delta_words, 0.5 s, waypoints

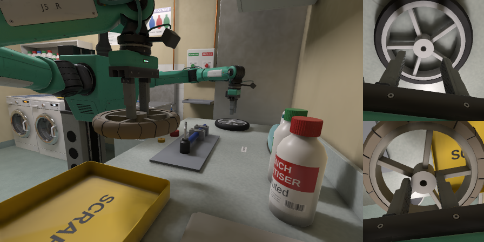R -96 69 387, 0 100 1, -38 1 -92, 37. L 289 158 950, 1 100 -1, -47 0 -88, 54. Base. Camera 248, 1 22 97, 100 -2 0

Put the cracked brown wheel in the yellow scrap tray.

R left 79 down 56 near 121 tipaway 0 close 37 L right 0 open 1
